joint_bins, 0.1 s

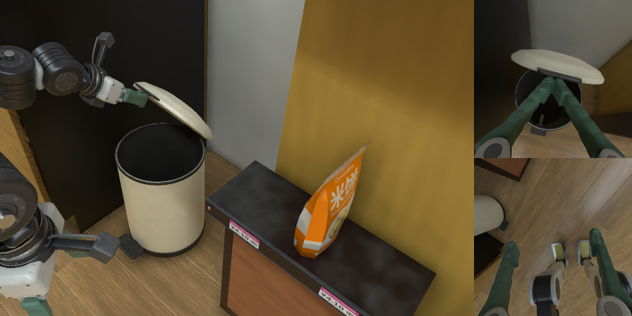R joints 37 3 -59 105 16 -96 43, 353 34 593, 10 10 -99, 0 -99 -10, 124. L joints 8 2 14 102 25 -35 18, 390 569 540, 49 56 -67, 75 -66 1, 0. Torso joints 326. Camera 527 -262 1142, 9 72 -69, 100 -7 6

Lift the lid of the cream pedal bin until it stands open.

128 128 128 128 128 128 128 255 134 133 132 128 124 120 129 0 128
